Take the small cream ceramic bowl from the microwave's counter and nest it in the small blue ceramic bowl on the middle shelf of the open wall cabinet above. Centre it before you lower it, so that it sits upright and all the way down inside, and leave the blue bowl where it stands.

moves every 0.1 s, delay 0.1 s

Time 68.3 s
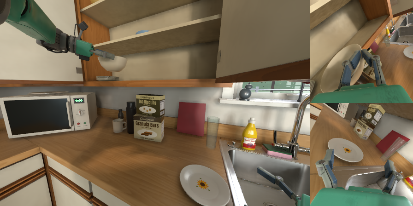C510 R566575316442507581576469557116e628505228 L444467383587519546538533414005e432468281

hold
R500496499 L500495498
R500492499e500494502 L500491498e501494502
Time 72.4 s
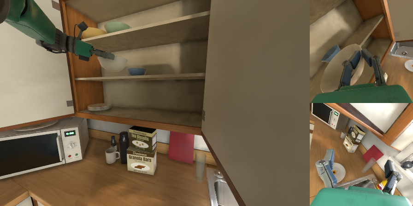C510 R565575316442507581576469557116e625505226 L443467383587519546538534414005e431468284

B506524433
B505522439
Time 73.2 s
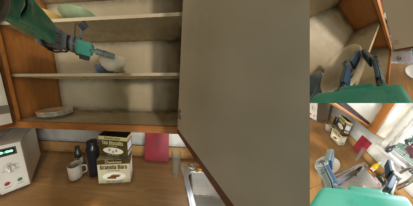C510 R566575315442507581576469557116e629505226 L444468382587519546538534414005e434467280

hold
hold
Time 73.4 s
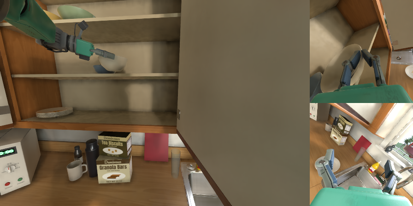C510 R566575315442507581576469557116e628505227 L444467382587519546538534414005e432467281

hold
hold
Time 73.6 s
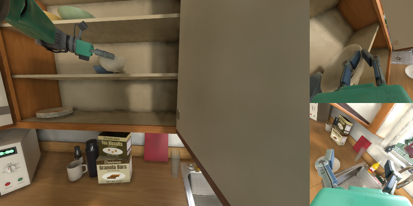C510 R565575316442507581576469557116e627505228 L443467383587519546538534414005e432468281

hold
hold
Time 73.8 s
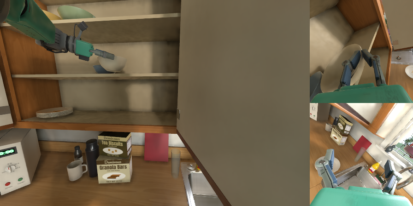C510 R566575315442507581576469557116e628505227 L443468383587519546538534414005e432468281

hold
L499494501501498500500
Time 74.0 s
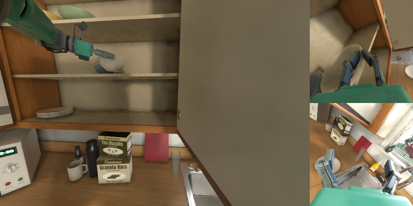C510 R566575315442507581576469557116e628505228 L443467383587519546538534414005e432468281

L497490506501496500500
L494482513501493500500
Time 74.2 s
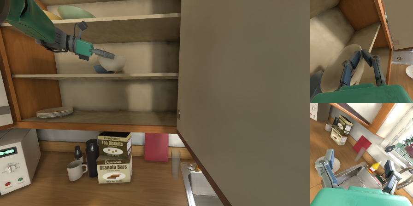C510 R566575315442507581576469557116e628505228 L443466384586519548540534415005e432468282

L492477519501490500500
L490474526501487500500
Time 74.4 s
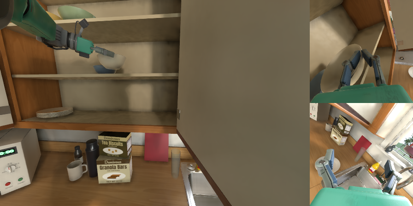C510 R566575315442507581576469557116e628505228 L441461388582520554546534418005e432468284

L488474531501484500500
L486480534501483500500
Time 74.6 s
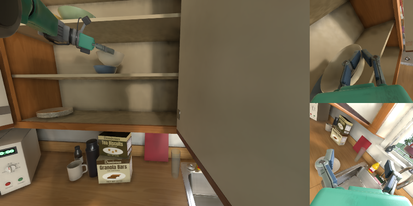C510 R566575316442507581576469557116e628505228 L439456395576520562554534423005e432470287

L486486534502483499500e505511523
L486493535502483499500
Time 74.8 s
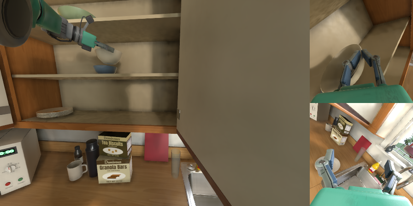C510 R566575315442507581576469557116e628505227 L436454403568520571563534431005e432472291

L486496535501483500500
L485498535501483500500
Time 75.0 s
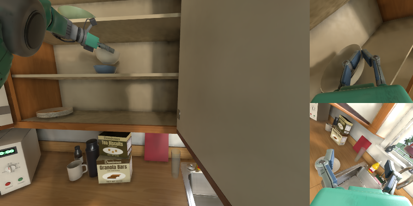C510 R566575315442507581576469557116e628505227 L433453411558519579571534439005e433474296

L485498534501483500500
L486499530501485500500
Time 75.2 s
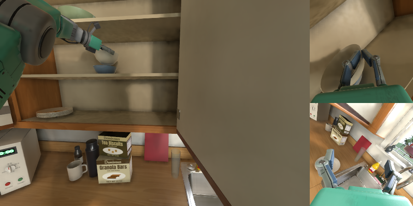C510 R566575315442507581576469557116e628505227 L430453419549520585578534448005e433477300

L489498524501487500500
L492498516502491500500
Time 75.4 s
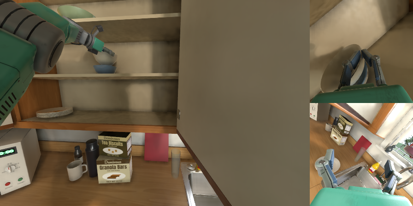C510 R566575315442507581576469557116e628505227 L427454425540520589583534455005e433480304

L495497508502494501500
L498498502501497501500
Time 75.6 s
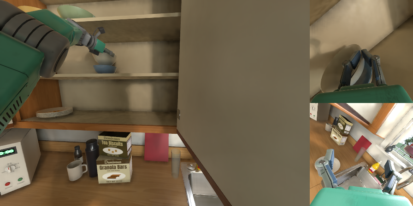C510 R566575315442507581576469557116e628505227 L426454427536519591585534459005e432481306

hold
hold
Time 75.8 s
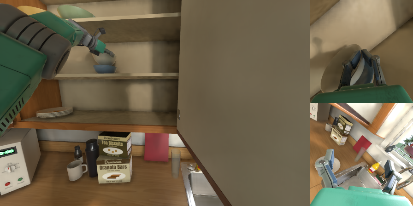C510 R566575315442507581576469557116e628505227 L426454428535519592585534460005e433482306

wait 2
L501497496
L501497495500500501500
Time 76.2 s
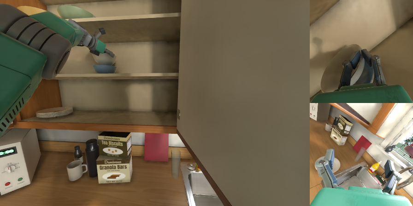C510 R566575315442507581576469557116e628505227 L426454428535519592585534460005e433482306

hold
hold
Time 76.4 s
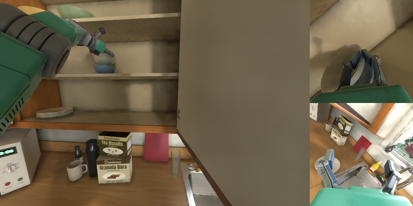C510 R566575315442507581576469557116e628505227 L426454427535519592585534460005e433481306

L501497497
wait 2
L500501497
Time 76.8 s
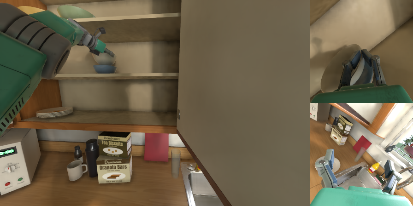C510 R566575315442507581576469557116e628505227 L426453427535519592585534460005e433481306

L500506497
L500513498e510501501
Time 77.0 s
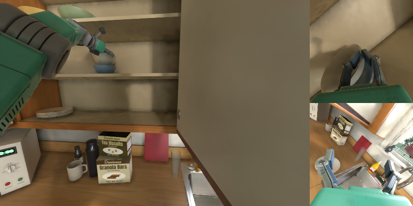C510 R566575315442507581576469557116e628505227 L426455427535519592585534460005e434481305

L500519498
L500520499
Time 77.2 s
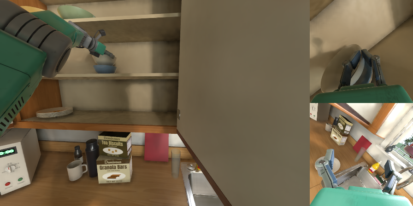C510 R566575315442507581576469557116e628505227 L426458428535519592585534460005e437481305

L500516498
L499511497500500500500
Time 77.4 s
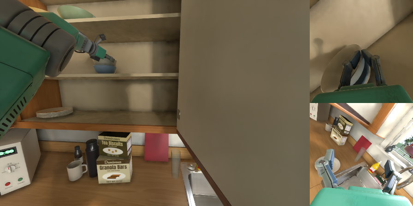C510 R566575315442507581576469557116e628505227 L426463428535519592585534460005e438480303

L500507497
L500504497
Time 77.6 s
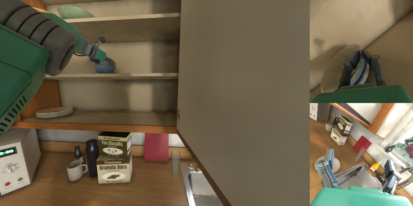C510 R566575315442507581576469557116e628505227 L425466428536519592585534460005e438480303

L501502497
hold
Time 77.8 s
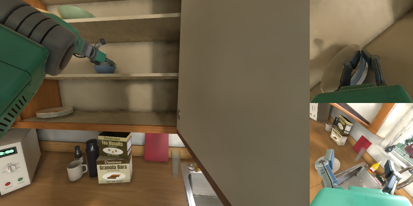C510 R566575315442507581576469557116e628505227 L425467428535519591585534460005e439480303

hold
hold
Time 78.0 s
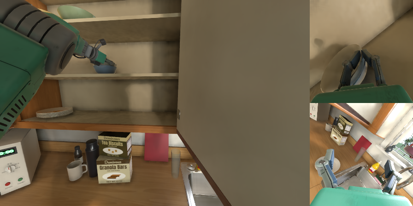C510 R566575315442507581576469557116e628505227 L426467428535519592585534460005e439480303

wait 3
L501498499
hold
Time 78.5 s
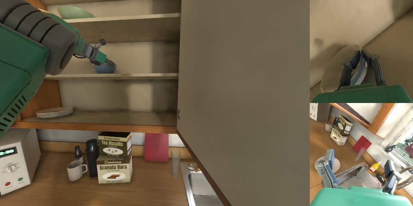C510 R566575315442507581576469557116e628505227 L426467428535519592585534460005e439480303

hold
hold
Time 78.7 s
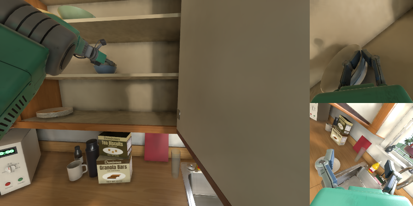C510 R566575315442507581576469557116e628505227 L426467428535519592585534460005e439480303

L500498498500500500520
hold
hold
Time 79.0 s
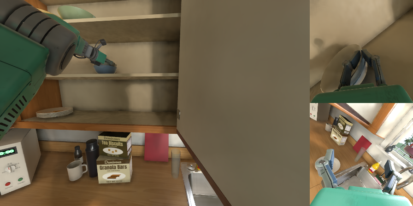C510 R566575315442507581576469557116e628505227 L425467428535519592585533460005e439480303

hold
hold
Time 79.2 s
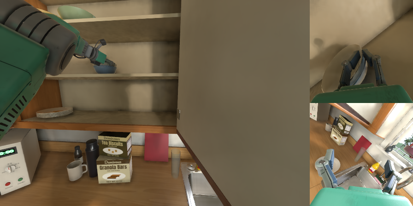C510 R566575315442507581576469557116e628505227 L425467428535519592585534460026e439480303

hold
L501496497
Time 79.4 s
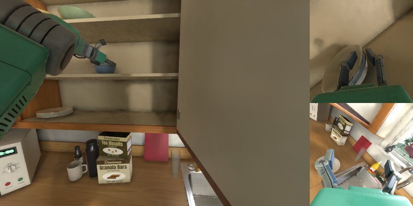C510 R566575315442507581576469557116e628505227 L425467428535519592585534460026e439480303

L503492497
L506485493500501500500
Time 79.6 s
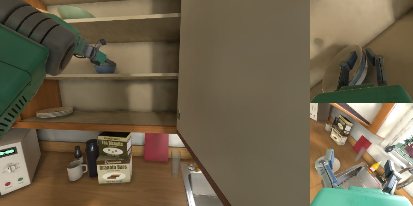C510 R566575315442507581576469557116e628505227 L426466428535519592585534460026e439480303

L508481486500503500500
L510480474500506500503e504494489
